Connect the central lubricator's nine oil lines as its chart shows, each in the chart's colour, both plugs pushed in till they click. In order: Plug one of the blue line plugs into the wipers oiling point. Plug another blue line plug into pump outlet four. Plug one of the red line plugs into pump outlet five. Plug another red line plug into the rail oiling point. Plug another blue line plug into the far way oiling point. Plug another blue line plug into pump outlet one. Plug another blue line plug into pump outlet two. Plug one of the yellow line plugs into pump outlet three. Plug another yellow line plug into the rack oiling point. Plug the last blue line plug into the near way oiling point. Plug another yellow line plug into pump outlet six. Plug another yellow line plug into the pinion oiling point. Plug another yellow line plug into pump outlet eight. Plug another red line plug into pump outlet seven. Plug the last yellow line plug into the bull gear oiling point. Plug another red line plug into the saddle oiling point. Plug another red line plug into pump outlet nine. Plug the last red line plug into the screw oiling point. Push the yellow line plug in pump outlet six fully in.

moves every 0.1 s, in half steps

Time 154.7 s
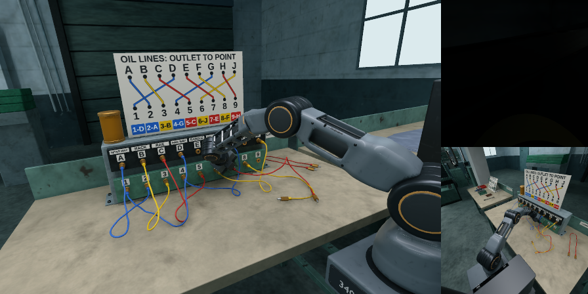C517 R504593478538565565567432529029e539524390

hold
hold
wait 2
R495484483
R490466463
R488446437497494503500
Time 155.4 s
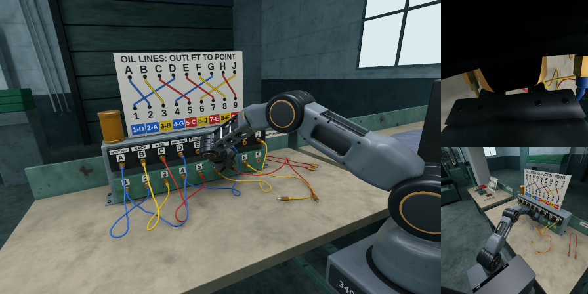C517 R503588472538566565567432529031e540520388

R494432421496488507500
R514424413491476514500
R538428415485466519500
R566438424482460522500
R584452435481456523500
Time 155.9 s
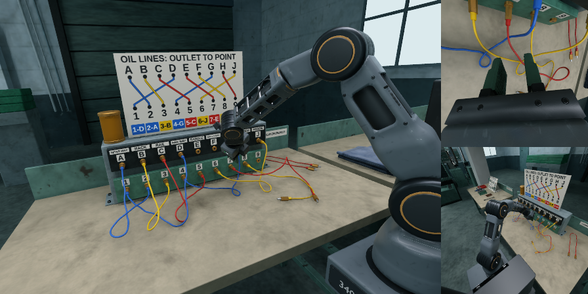C517 R512569450506576564564448556031e558491369

R588470450478458521500
R579484464478462518500
R563494476483470514500
R554500485487476510500
R548504487489480505500
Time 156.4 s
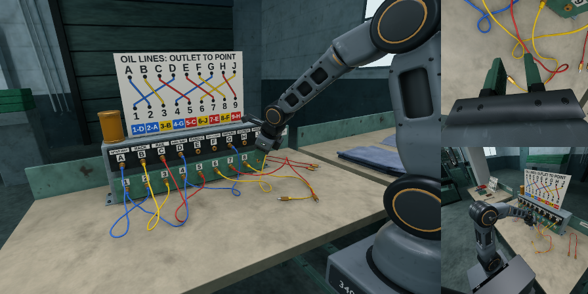C517 R529566442479584550550465579031e580480356

R544508489489482505500
R546512487487480504500
R550520486486476505500
R556532483483472505500
R560548479480468505500
